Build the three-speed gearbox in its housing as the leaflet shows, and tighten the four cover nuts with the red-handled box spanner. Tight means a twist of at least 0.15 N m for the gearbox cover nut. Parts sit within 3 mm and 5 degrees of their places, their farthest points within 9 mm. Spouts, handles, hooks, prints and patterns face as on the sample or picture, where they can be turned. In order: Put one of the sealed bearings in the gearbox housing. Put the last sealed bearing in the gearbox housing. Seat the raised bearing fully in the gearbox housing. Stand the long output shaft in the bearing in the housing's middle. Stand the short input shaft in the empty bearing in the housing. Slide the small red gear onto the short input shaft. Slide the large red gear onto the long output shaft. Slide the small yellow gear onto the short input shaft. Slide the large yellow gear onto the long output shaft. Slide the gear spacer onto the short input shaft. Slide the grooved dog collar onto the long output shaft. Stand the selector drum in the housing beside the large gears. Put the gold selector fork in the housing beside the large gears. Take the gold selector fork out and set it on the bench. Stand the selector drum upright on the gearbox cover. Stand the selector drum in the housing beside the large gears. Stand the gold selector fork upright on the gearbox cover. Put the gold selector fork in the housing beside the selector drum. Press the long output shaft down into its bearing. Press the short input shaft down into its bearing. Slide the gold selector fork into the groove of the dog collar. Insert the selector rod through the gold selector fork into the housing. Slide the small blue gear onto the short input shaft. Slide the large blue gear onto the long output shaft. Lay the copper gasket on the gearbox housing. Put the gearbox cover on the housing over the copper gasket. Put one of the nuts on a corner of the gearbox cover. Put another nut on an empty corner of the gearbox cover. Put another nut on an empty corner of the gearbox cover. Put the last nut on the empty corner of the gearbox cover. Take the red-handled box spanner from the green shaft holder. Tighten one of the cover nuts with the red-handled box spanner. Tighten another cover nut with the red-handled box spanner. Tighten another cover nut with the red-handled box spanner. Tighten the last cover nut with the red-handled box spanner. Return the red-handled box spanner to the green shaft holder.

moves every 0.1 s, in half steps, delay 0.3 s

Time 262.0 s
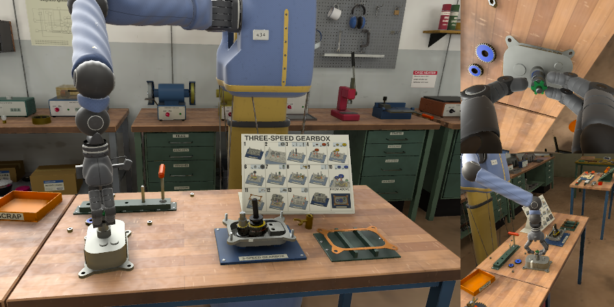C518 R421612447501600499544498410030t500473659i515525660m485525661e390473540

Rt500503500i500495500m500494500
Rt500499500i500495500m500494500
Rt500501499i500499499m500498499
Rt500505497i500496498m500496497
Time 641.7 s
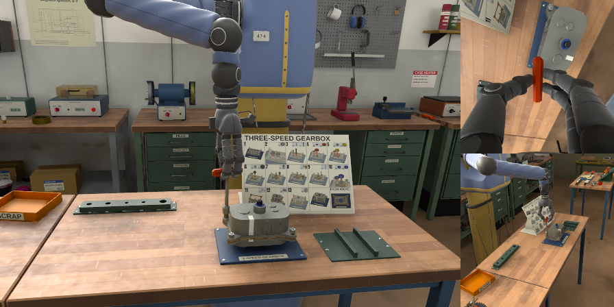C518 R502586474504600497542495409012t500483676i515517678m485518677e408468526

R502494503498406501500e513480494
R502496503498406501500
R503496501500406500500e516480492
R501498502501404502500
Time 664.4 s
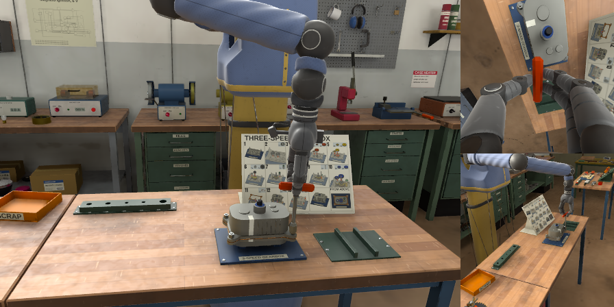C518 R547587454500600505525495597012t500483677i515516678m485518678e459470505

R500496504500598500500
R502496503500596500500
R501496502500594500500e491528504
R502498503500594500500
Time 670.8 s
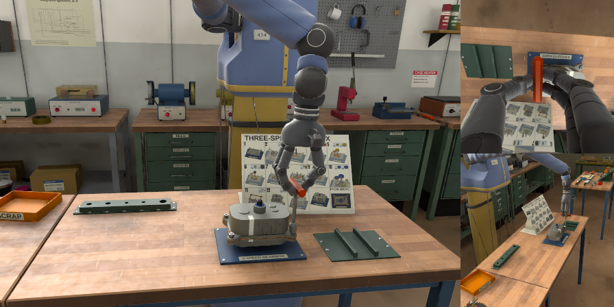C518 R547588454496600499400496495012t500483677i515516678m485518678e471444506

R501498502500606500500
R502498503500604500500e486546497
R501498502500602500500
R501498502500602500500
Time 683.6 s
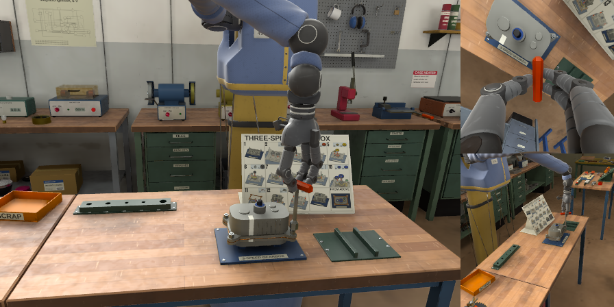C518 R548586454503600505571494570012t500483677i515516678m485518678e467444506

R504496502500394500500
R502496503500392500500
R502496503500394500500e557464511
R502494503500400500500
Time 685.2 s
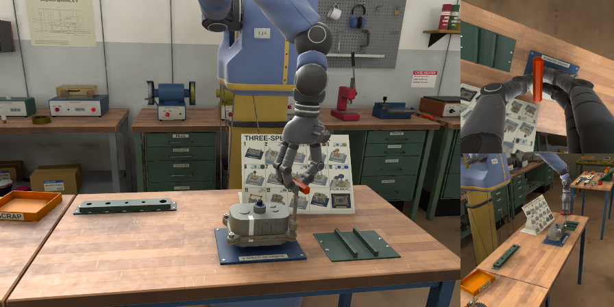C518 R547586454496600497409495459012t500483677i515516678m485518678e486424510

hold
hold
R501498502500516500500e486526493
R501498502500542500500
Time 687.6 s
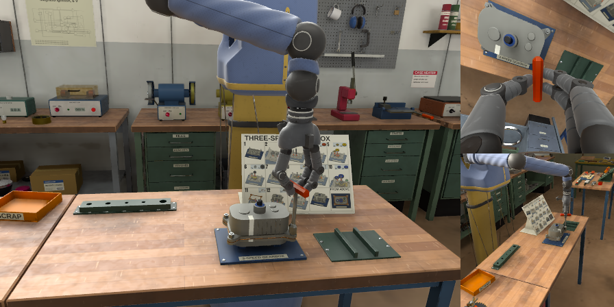C518 R547588454504600503594495533012t500483677i515516678m485518678e456468506

R502496503500596500500e496528500
R502496503500596500500
R502498503500594500500
R502496503498594501500e506526501
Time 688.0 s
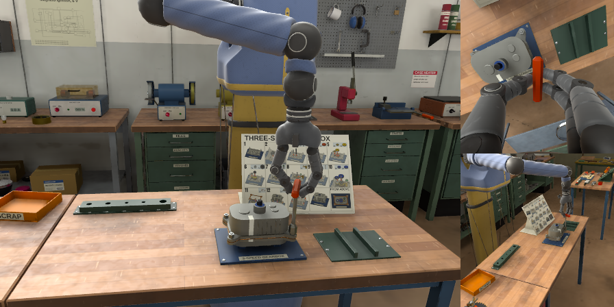C518 R547588454505600500592495461012t500483677i515516678m485518678e452475507

R502496503498592501500
R502498503500566500500
R502500503500528500500
R501496502498506501500
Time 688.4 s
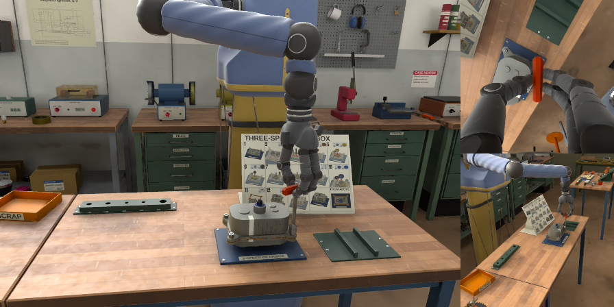C518 R547588454504600497544495410012t500483677i515516678m485518678e451481507

hold
hold
R504496502500524500500e513476494
R504494502500548500500e516446492
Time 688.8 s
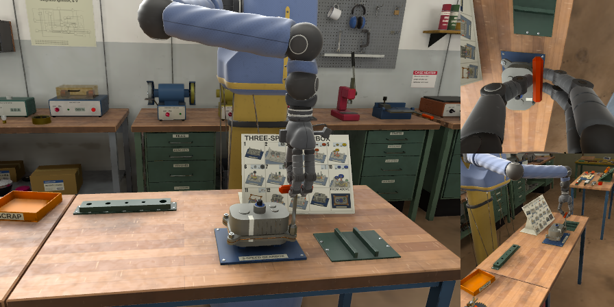C518 R547589454503600496516495401012t500483677i515516678m485518678e451483507

R504494502500548500500e519446493
R502494503500536500500e514464496
R502494503498520501500
Ri500484494m500477490
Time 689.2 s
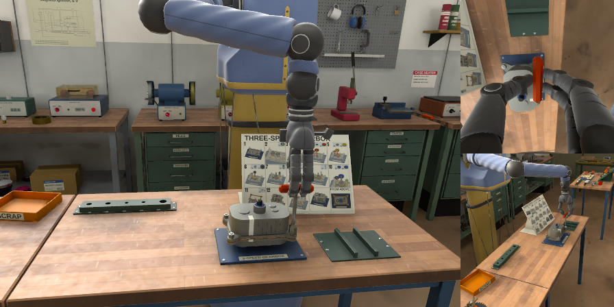C518 R548589454502600496498496400012t500483677i515516678m485518678e453477507

R499498503
R501498502500500500500
hold
hold
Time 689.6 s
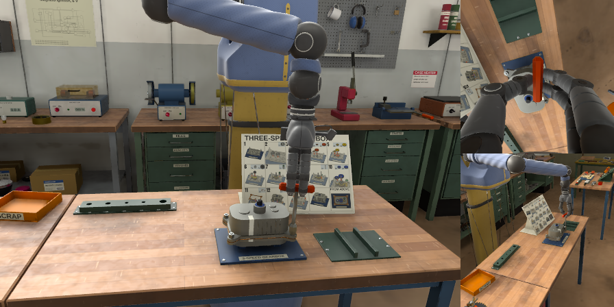C518 R548588454501600495481495402012t500483677i515517678m485518678e454472506

R502490503500492500500
R500482504500482500500
R499484503500468500500
R501492502500452500500
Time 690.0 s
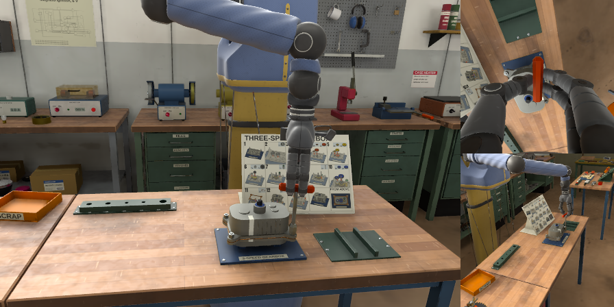C518 R548588454501600495481495402012t500483677i515517678m485518678e454472506

R501496502500430500500e502482499
R504494502500410500500
R504494502500402500500e506472498
R502498503500402500500
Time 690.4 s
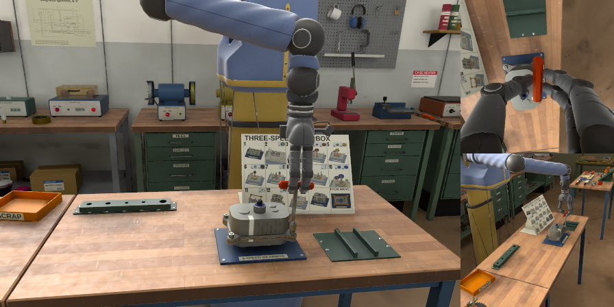C518 R547586454502600496504496400012t500483677i515517678m485518678e453470506

R501494502500402500500e511472498
R502492499500400500500
R501496502500402500500e524468496
R502498503500400500500
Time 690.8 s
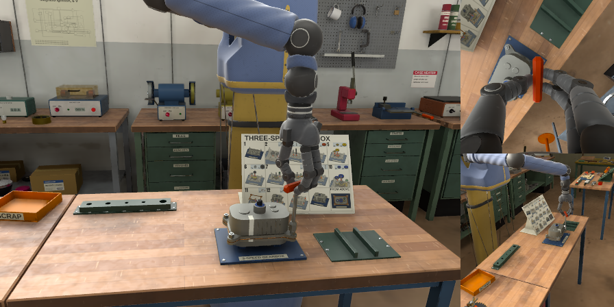C518 R548587454505600498567495426012t500483677i515517678m485518678e454464506

R504494502500400500500e531466497
R504496502500400500500
R503496501500398500500e538464497
R503496501500396500500
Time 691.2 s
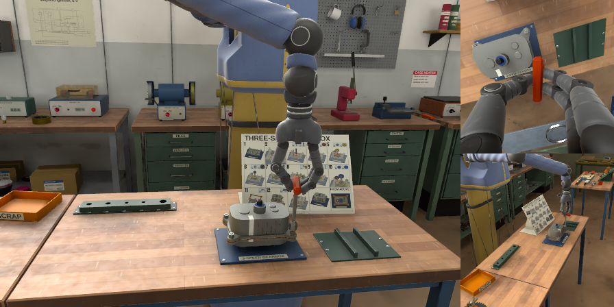C518 R547586454505600502600495492012t500483677i515517678m485518678e457456506

R503494501500398500500e544462498
R503496505500398500500
R504496502497396499500e549460502
R502498503498392501500
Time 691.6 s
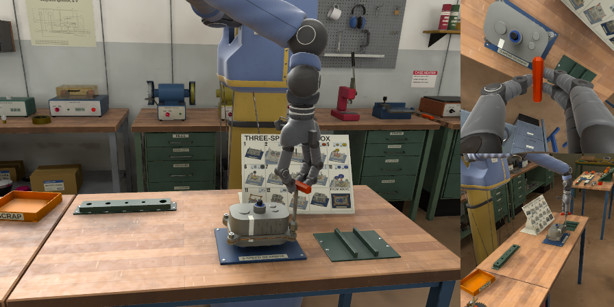C518 R548586454503600505578494563012t500483677i515517678m485518678e465447505

R502494503500394500500
R504494502500394500500e553460504
R502496503500392500500
R504496502498388501500
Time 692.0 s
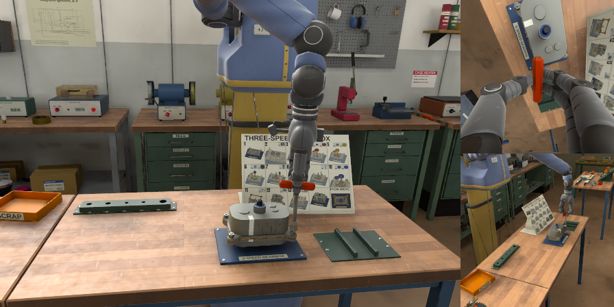C518 R548586454499600506510495599012t500483677i515517678m485518678e475438506

R502498503500390500500e554462513
R502494503500394500500
R502494503499398498500e527480509
R502496503499402498500e503498501
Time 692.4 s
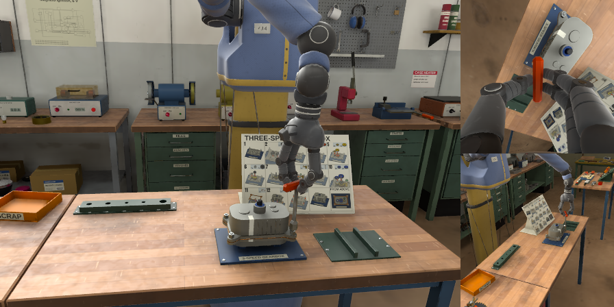C518 R548586454495600503435495576012t500483677i515517678m485518678e485428507

R499498503500402500500e496506498
R501496502500414500500e488512496
R502500503500436500500e476524492
R502504503500462500500e474532489
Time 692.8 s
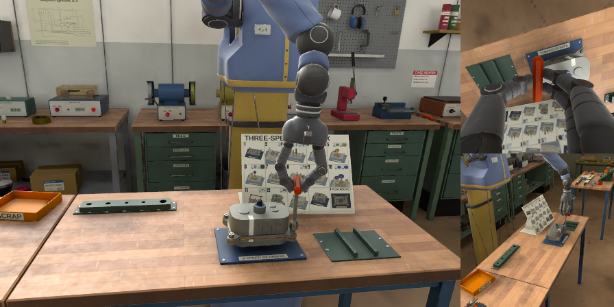C518 R548586454495600499400495508012t500483677i515517678m485518678e491421510

R502508503e478534488
R502508503498496501500e489530490
hold
hold
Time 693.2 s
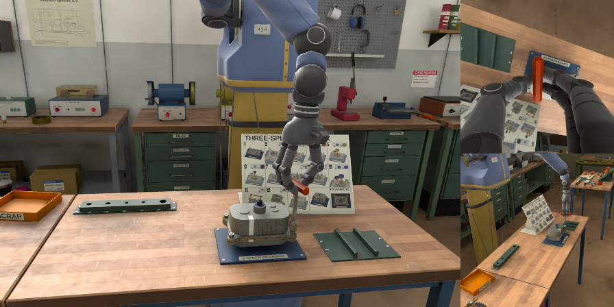C518 R548587454497600497408496460012t500483677i515517678m485518678e487424509

hold
hold
R501498502502526499500e469546489
R501500502502554499500e440582481
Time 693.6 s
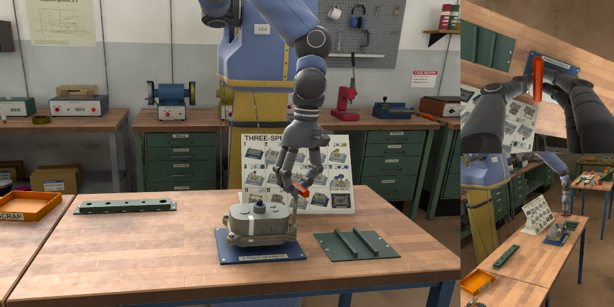C518 R548588454496600497409495459012t500483677i515517678m485518678e485426508

R498502501500580500500
R498500501500596500500
R504500502501606502500
R505498504501606502500
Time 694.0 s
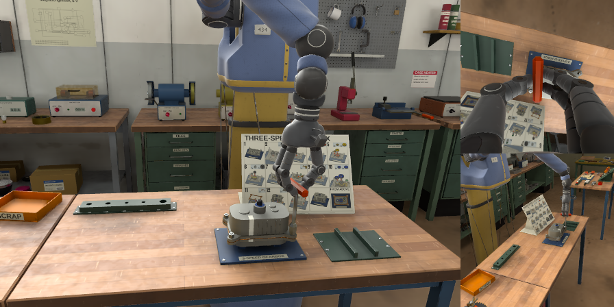C518 R548588454496600498403496477012t500483677i515517678m485518678e478434506

R502498503500598500500
R499498503500586500500
R499498503501576502500
R501498502501574502500
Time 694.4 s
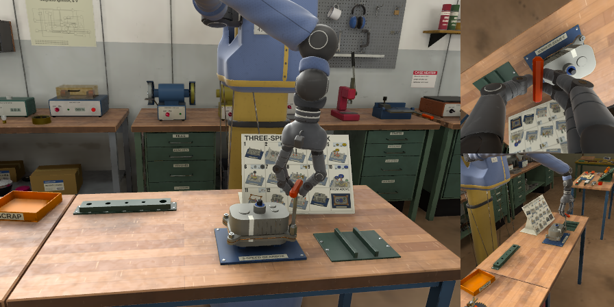C518 R548589454495600502414495550012t500483677i515517678m485518678e472445505

R504496502500574500500
R502498503500572500500
R501496502500574500500e496514500
R502496503500574500500
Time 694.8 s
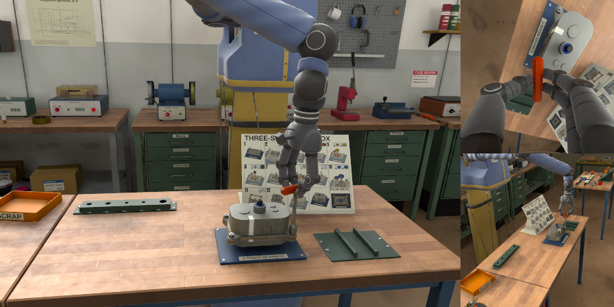C518 R547589454497600505459495591012t500483677i515517678m485518678e468453504

R502496503501574502500
R502496503501574502500
R501498502500574500500
R501498502500572500500
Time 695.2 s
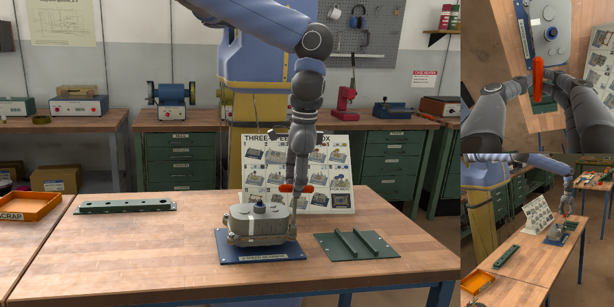C518 R547589454500600506512494599012t500483677i515517678m485518678e464457504

R500498504500572500500e491508501
R502498503500574500500
R502498503500576500500e489508502
R500496504500576500500
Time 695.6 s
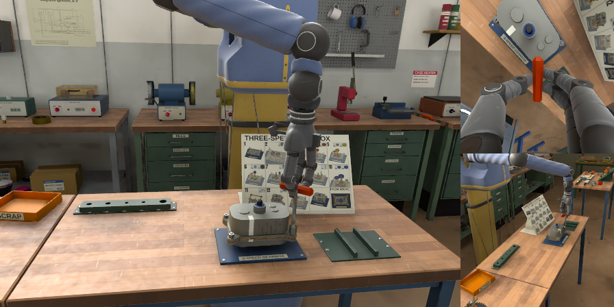C518 R547589454502600506563494578012t500483677i515517678m485518678e459464505

R503498501500480500500
hold
hold
hold
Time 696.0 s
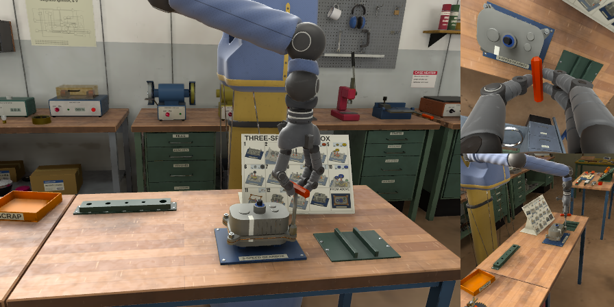C518 R547589454505600504594494534012t500483677i515516678m485519678e456465505

hold
R498494504498514501500
R499494506497528499500
R499496506497532499500
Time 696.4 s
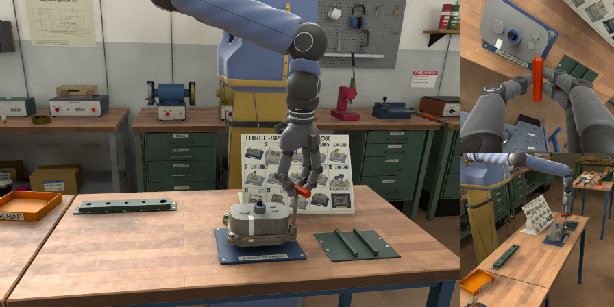C518 R548589454504600505584494553012t500483677i515517678m485518678e458464505

R500496504500532500500
R503496501500532500500e503504501
R503496501500534500500e506490498
R502496503500534500500
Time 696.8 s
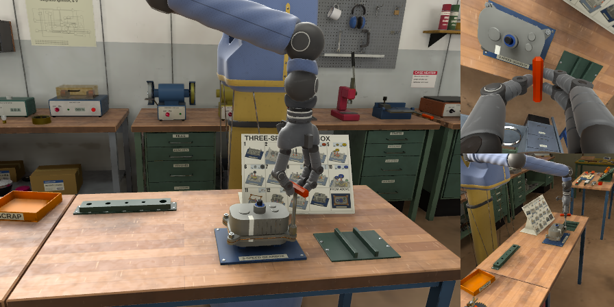C518 R547589454505600503592495539012t500483677i515517678m485518678e456465506

R500496504498532501500
R499496503498524501500
R501496502500516500500
R502496503500512500500
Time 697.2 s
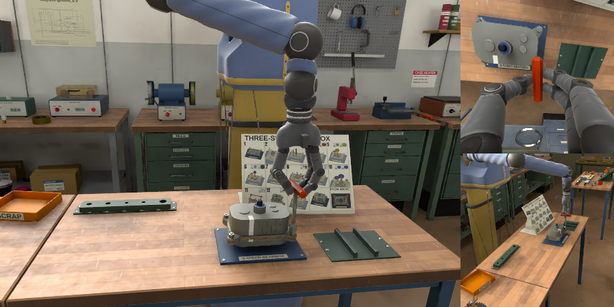C518 R547589454505600503599494516012t500483677i515516678m485518678e455465506

R502496503498498501500
hold
hold
hold
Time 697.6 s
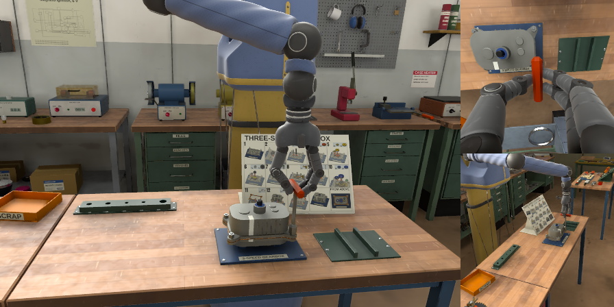C518 R547588454505600502600494503012t500483677i515516678m485519678e454466506

hold
R501492502500492500500
R501490502500484500500
R502484503500488500500
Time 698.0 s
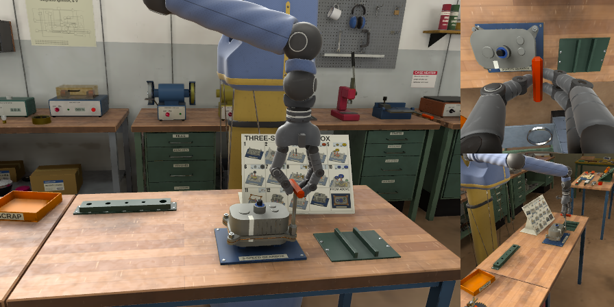C518 R547588454505600501600495506012t500483677i515516678m485518678e454466506

R502478503
R502472503
R501468502e506480498
R497450495501502502500e509450499
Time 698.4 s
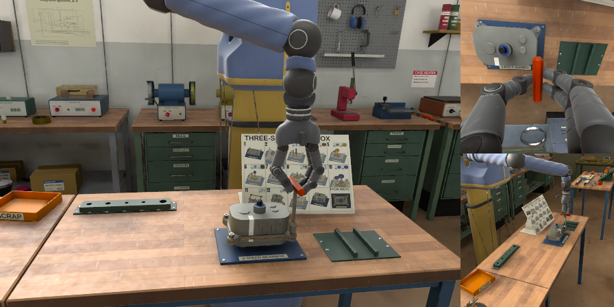C518 R547587454505600502599494514012t500483677i515517678m485518678e454465506

R487436487500508500500e501438502
R455444467500522500500e478460507
R416466452501534502500e457490511
R391484456503544501500e437508517
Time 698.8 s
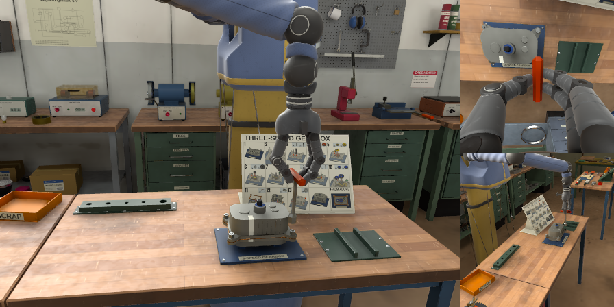C518 R546578453505600502599495512012t500483677i515517678m485518678e454458506

R384496475502546499500e424514523
R381508501500546500500e410520530
R390518521498540501500i500482492m500478490e410524534
R421534529501526502500e434530526
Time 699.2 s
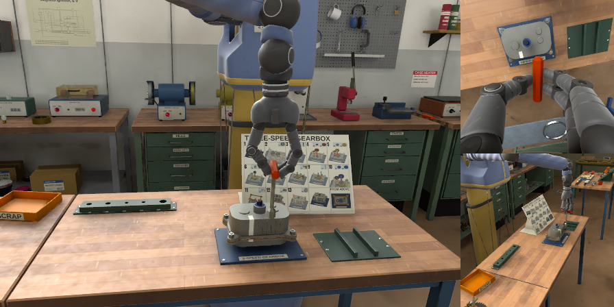C518 R528572444506600502599495485012t500483677i515517678m485518678e445453509

R457548525501514502500e467536514
R487540513e491528504
R498522504e499518498
R503502501e503506498
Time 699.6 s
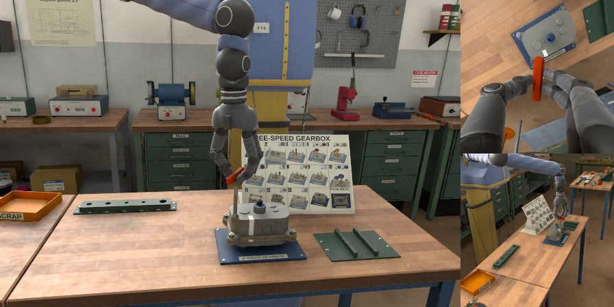C518 R507579447506600501592495461012t500483676i515517678m485517677e426457516

Re503504498
hold
hold
hold
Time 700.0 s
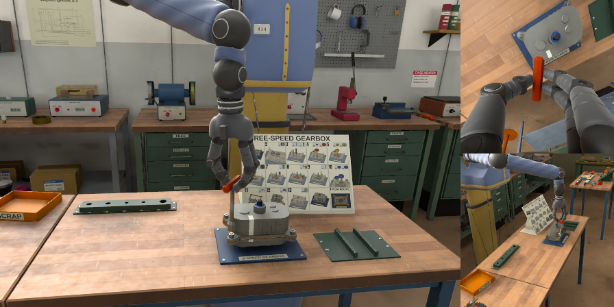C518 R506584448505600501592495460012t500483676i515517678m485517677e424460517

hold
hold
hold
hold
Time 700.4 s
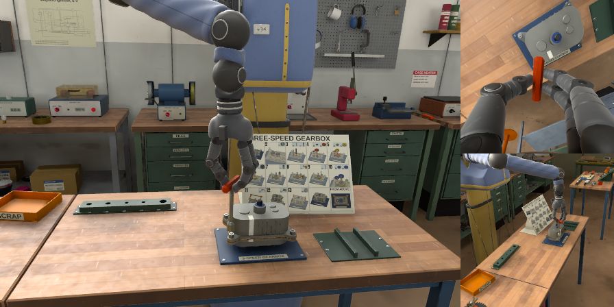C518 R505584448505600501592495460012t500483676i515517678m485517677e424460517

R502500503
hold
hold
hold
R504504502
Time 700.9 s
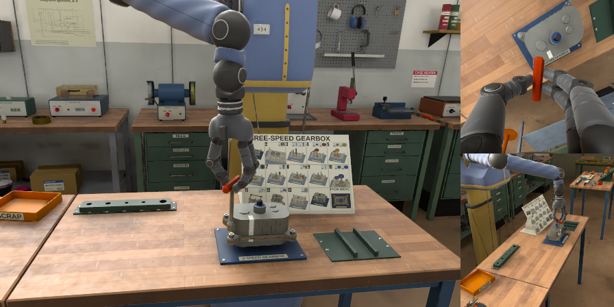C518 R506584448505600501592495460012t500483676i515517678m485517677e424461517

R504508502
R503508501497500499500
R503506501
R502508503
